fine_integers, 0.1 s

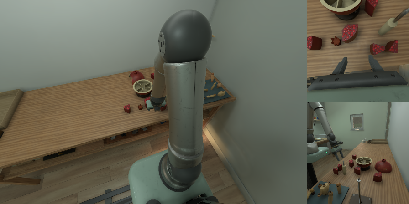R 423 -28 84, 32 -3 -95, -9 -100 0, 66. Camera 3 126 736, 57 -20 -79, -33 -94 0
42346,-2764,8448,30803,-1372,5158,6594

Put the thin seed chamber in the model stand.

42427,-3110,8744,30757,-1365,5283,6594
